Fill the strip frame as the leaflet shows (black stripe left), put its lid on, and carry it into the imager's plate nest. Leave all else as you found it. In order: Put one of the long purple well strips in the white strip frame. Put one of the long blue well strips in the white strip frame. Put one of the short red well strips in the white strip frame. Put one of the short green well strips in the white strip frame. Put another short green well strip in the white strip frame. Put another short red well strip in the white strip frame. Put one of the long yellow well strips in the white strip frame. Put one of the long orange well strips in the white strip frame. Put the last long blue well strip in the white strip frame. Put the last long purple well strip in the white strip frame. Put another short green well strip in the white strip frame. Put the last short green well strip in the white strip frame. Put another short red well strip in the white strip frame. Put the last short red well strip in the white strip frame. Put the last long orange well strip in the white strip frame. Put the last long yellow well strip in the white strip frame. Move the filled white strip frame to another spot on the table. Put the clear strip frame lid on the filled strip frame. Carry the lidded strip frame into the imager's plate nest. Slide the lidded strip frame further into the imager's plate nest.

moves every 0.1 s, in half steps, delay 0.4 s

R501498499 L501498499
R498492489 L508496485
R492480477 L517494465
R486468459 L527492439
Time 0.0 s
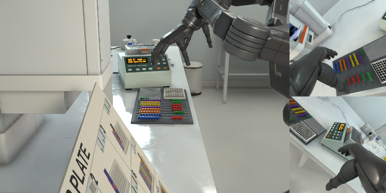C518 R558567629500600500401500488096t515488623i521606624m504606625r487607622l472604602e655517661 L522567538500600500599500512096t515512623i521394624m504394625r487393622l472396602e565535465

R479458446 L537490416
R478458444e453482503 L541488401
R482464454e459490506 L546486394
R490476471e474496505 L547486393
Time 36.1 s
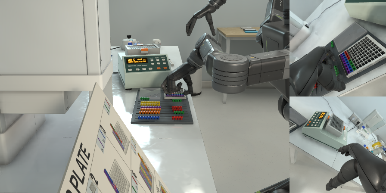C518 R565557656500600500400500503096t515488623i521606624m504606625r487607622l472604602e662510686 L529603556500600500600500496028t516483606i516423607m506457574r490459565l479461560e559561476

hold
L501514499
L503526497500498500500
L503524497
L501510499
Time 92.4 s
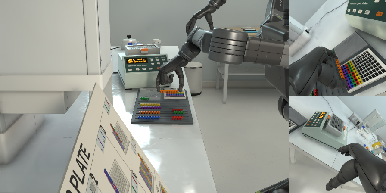C518 R565557656500600500400500503096t515488623i521606624m504606625r487607622l472604602e662510686 L523597566500600500600500496046t515494624i515411626m506456569r490459561l479460555e557543483

L503506500
hold
L501498499
Lt499496500i501505500m500500499
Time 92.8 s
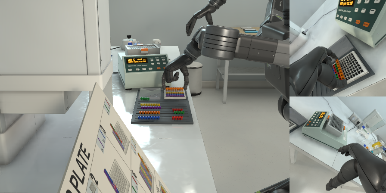C518 R565557657500600500400500503096t515488623i521606624m504606625r487607622l472604602e663510685 L528599575500600500600500496046t515494624i515411626m506456569r490459561l479460555e554542494

hold
L500502497
L500504497500502500500
L502508496
L503508497
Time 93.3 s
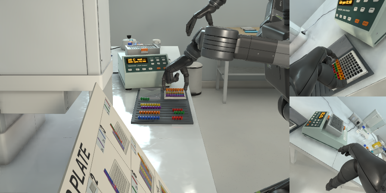C518 R565557656500600500400500503096t515488623i521606624m504606625r487607622l472604602e663510685 L528599575500600500600500496046t514494624i515411625m506456568r490459561l479460555e554543494

L501506499
L501502499
hold
hold
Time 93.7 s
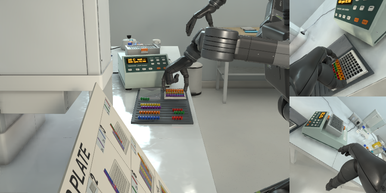C518 R565557656500600500400500503096t515488623i521606624m504606625r487607622l472604602e663510685 L528601575500600500600500495046t514494624i516412625m506456568r490459561l479460555e554543494

hold
hold
Lt501496500i500503500
Lt500499500i500501500
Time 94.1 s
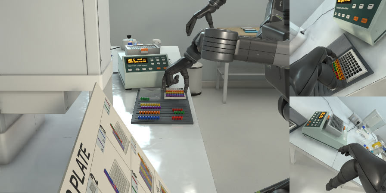C518 R565557656500600500400500503096t515488623i521606624m504606625r487607622l472604602e663510685 L529601575500600500600500495046t514494624i516412625m506456568r490459561l479460555e554544494

Lt500501500i500499500
Lt500502500i500499500
Lt500502500i500498500
Lt500503500i500497500
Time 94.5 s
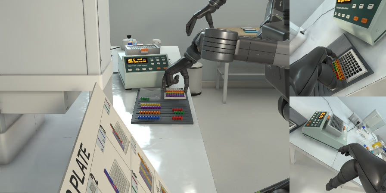C518 R565557656500600500400500503096t515488623i521606624m504606625r487607622l472604602e663510685 L529601575500600500600500495046t514494624i516411625m506456568r490459561l479460555e554544494

Lt500504500i500496500m500500501r500500501l500500501
Lm500500503r500500502l500500502
Lt501503500m500500505l500501502
Lr500500502l501501502
